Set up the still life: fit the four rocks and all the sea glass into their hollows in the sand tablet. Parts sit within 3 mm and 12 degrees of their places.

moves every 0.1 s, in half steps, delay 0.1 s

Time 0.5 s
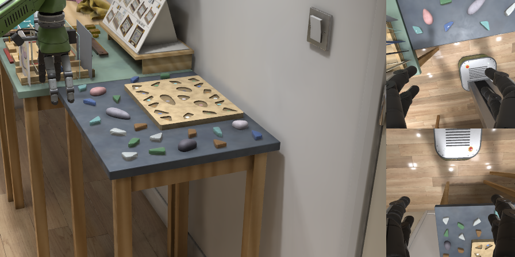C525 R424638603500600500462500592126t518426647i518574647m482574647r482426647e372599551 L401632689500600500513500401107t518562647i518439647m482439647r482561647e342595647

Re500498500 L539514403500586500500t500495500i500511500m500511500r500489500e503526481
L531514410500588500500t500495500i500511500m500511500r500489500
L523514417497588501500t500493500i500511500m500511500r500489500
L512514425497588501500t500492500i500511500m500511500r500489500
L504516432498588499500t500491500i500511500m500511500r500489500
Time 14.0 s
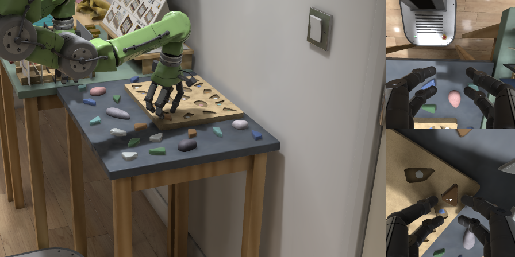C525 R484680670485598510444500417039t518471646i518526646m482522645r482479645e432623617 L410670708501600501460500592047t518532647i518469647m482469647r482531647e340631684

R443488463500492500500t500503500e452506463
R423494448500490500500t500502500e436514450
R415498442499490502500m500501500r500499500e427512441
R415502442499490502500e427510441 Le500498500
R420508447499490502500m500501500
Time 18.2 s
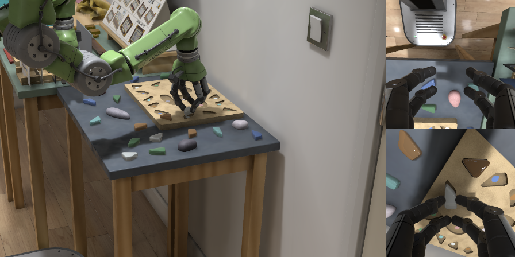C525 R504678676508599515414499551014t518485647i518515647m482508644r482493644e440637623 L410670708501600501460500592047t518532647i518469647m482469647r482531647e340630684

hold
R498510499t500505498i500493498
R498520499t500502499i500498499
R498516499500502500500t500499500i500501500m500501500r500499500
R499506497t500499500i500501500m500502500r500498500
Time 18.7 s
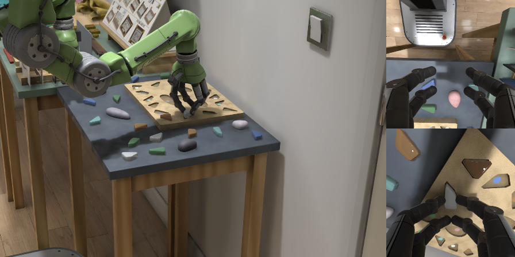C525 R504680676509598515414500551015t518485647i518516647m482508644r482493644e439638622 L410670708501600501460500592047t518532647i518469647m482469647r482531647e340630684

Rt500498500i500502500m500503500r500497500
Rt500497500i500503500m500503500r500497500
R498496499t500494500i500507500m500507501r500492501
R496488495500498500500t500487500i500514500m500514502r500485502
R487480482499496502500i500511500m500515502r500485502
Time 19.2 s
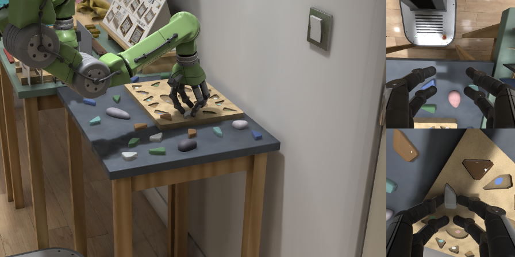C525 R504681676509599515415500552022t518481647i518519647m482512644r482488644e439638622 L410670708501600501460500592047t518532647i518469647m482469647r482531647e340630684

R472480463497494501500t500495500i500506500r500489501
R449486437495492502500i500501500m500506501r500494501
R430492414491488504500
R423496401490486506500r500498500
R422498398490486506500m500501500
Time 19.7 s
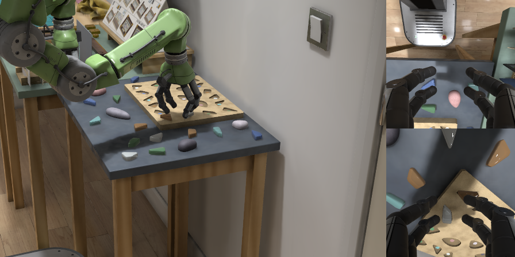C525 R494677663506599512411500546041t518472647i518529647m482527647r482473647e429638614 L410670708501600501460500592047t518532647i518469647m482469647r482531647e340630684

R420500399488486505500
R421504402488486505500
R428510410489488503500
R438516420489490503500
R454518442491492504500
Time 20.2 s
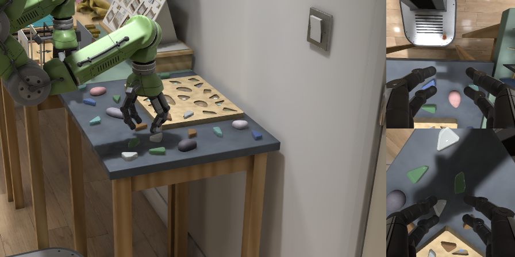C525 R472677636502600504406500534041t518472647i518529647m482528647r482472646e405634600 L410670708501600501460500592047t518532647i518469647m482469647r482531647e340630684

R473516465494494503500
R489510483
hold
hold
hold
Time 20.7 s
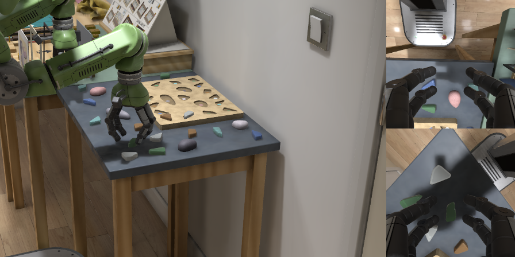C525 R465680627500600500405500530041t518472647i518529647m482528647r482472646e396633597 L410670708501600501460500592047t518532647i518469647m482469647r482531647e340630684

R501516503500498500500t500506500i500494500m500494500r500505500
R501530503t500511500i500489500m500488500r500511500
R502524501500498500500t500512500i500488500m500488500r500512500
R500514500t500510500i500488500r500512500
Ri500495500m500494500r500505500
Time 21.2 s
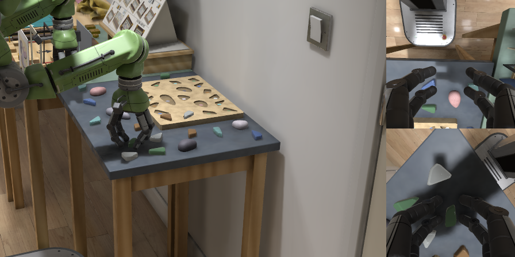C525 R465685627500600500404500529022t518482647i518520647m482519647r482481647e396634597 L410670708501600501460500592047t518532647i518469647m482469647r482531647e340630684

Rt500501500m500498500r500501500
Rt500502498i500496497m500493497r500506497
Rt500504498i500493497m500491496r500509497
Rt500504498
R502500501i500497499
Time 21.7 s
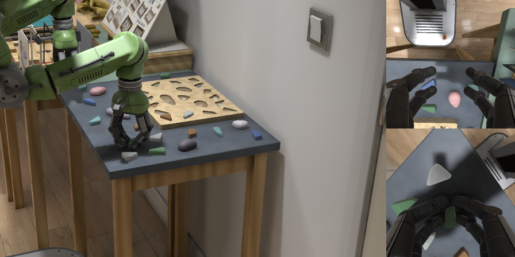C525 R465685628500600500404500529004t518489645i518510644m482515646r482484647e396635597 L410670708501600501460500592047t518532647i518469647m482469647r482531647e340630684

Rr500508497
R500498500
R500492500
R504482502500496500500
R518472514500484500500e524502510 Le500498500
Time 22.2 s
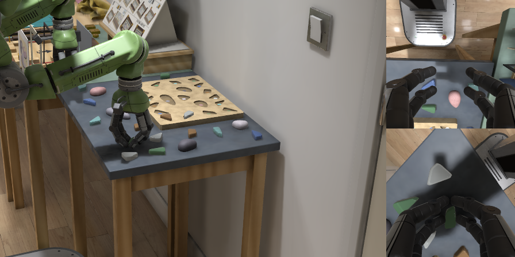C525 R465684628500600500404500528001t518491644i518508644m482515646r482484647e396634597 L410670708501600501460500592047t518532647i518469647m482469647r482531647e340630684

R537466528500466500500
R563468549500446500500
R585478567500428500500
R596488580500420500500
R598494585502420501500
